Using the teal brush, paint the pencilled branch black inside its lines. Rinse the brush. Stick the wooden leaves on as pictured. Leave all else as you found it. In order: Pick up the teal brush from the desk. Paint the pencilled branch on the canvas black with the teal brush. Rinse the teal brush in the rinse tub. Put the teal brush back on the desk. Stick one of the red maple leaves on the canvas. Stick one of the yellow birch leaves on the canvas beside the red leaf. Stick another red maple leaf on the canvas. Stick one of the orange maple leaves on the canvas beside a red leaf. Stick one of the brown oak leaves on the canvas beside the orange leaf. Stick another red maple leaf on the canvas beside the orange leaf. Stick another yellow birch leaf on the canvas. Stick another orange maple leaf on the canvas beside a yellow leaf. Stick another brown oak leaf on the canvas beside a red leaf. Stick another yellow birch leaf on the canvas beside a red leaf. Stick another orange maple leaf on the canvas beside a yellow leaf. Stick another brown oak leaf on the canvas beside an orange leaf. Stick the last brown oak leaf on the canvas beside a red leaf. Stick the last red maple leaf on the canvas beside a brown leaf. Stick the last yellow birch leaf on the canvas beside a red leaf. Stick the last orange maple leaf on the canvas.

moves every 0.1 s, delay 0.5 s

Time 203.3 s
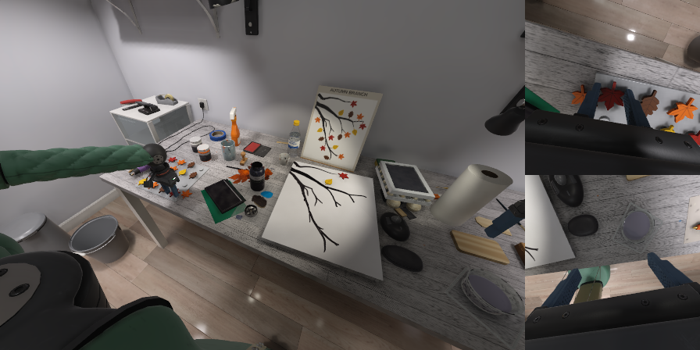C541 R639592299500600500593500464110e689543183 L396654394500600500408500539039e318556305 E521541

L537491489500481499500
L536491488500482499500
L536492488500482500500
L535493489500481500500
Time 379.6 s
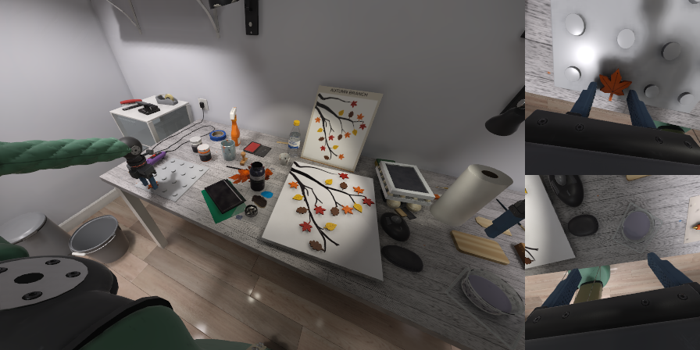C541 R639592299500600500593500464110e689543183 L366655407500600500592500461050e317549302 E521541

hold
hold
L501487498501502500500
L506476496501505500500
L522475490500508500500
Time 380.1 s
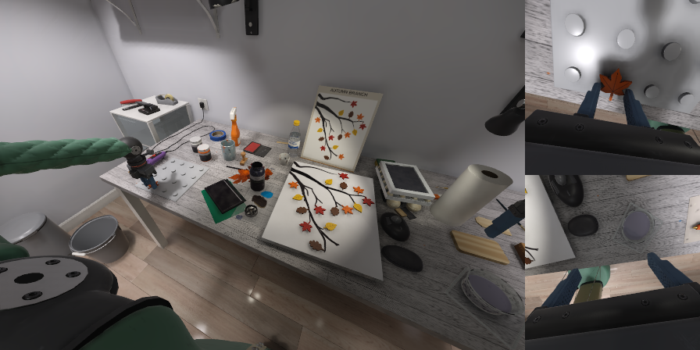C541 R639592299500600500593500464110e689543183 L366655408500600500592500461039e318550302 E521541

L540481485500509500500
L548486482500510500500
L549489481500510500500
L550491481500510500500
L551492481499509500500
L552492481500509500500
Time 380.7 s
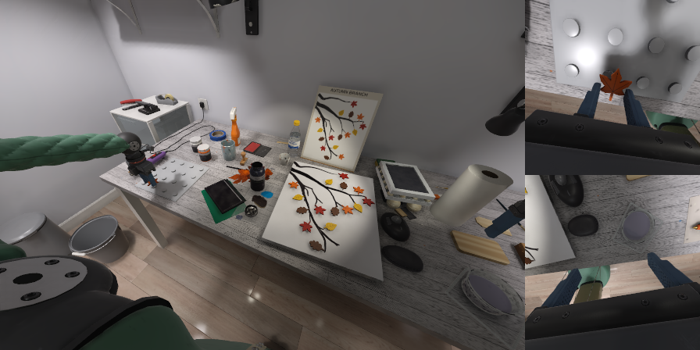C541 R640592299500600500593500464110e690543183 L370648406500600500589500455039e317547300 E521541

L550493481500510500500
L549494480500510499500
L551495480500510499500
L550496481500510500500
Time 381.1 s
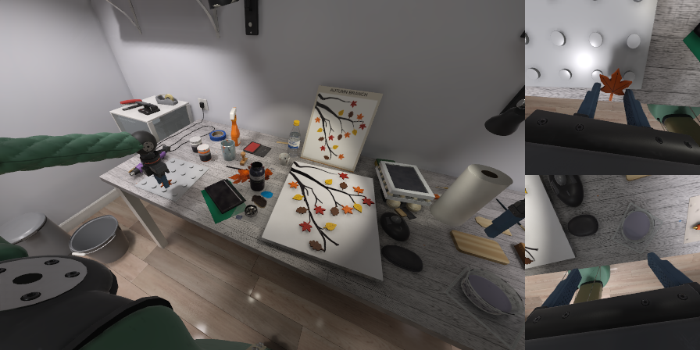C541 R639592299500600500593500464110e689543183 L389644399500600501582501443039e318549303 E521541

L550496481500511500500e517524530
L551496481499511500500
L550497481500510500500
L550499480500511500500
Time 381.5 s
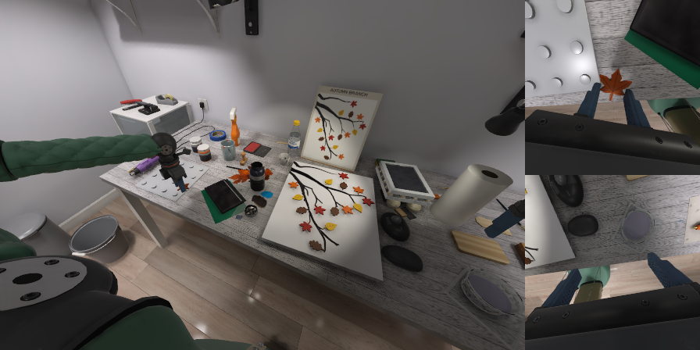C541 R639592299500600500593500464110e689543183 L414641389500600501572501430039e320556310 E521541

L551498480500511499500
L551498480500511499500
L551499480500511500500e536529537
L550499481500511500500e539527537
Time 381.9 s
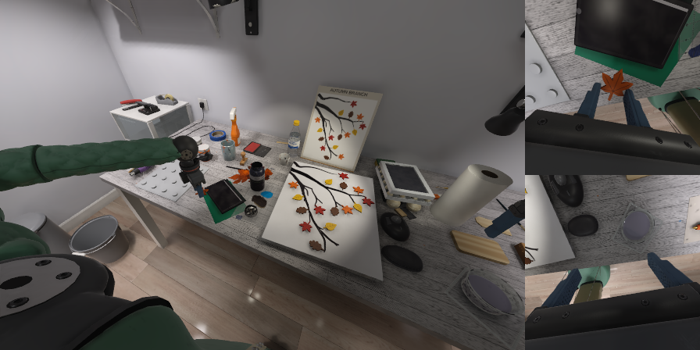C541 R639592299500600500593500464110e689543183 L436640381500600500559500420038e327566321 E521541

L549499481500511500500
L550499480499511500500
L551499480500511499500
L550500481500511499500
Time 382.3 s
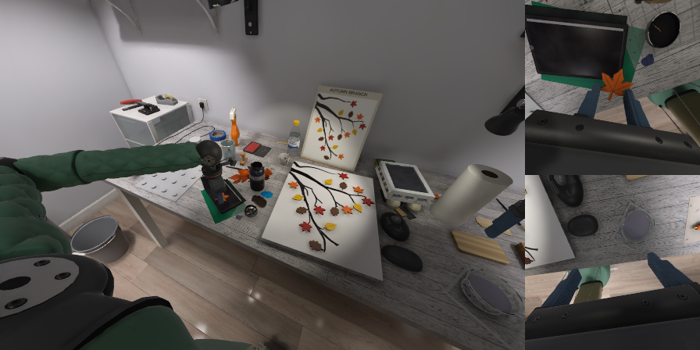C541 R639592299500600500593500464110e689543183 L458639373500600501545500411038e338578335 E521541

L549500481500511500500
L549501480500511500500e556520528
L550501480500511500500e557518526
L548501482500510499500e556517521
